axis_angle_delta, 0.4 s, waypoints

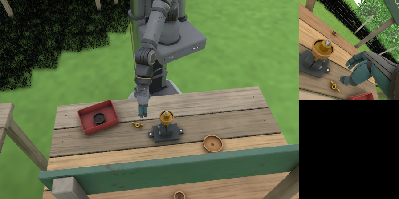R 481 -349 940, 1 0 -100, 78 -63 0, 30, tips 13 18 104, 20 61 105, 5 61 105. Camera 1015 -580 1740, -56 27 -78, 46 89 -3

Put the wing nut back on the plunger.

position: -2.9 -3.0 -9.7; rotation: -0.03 0.03 -1.00 7.6; gripper: 3.0; thumb: 0.0 0.1 0.0; index: 0.0 0.0 0.0; middle: 0.0 0.0 0.0
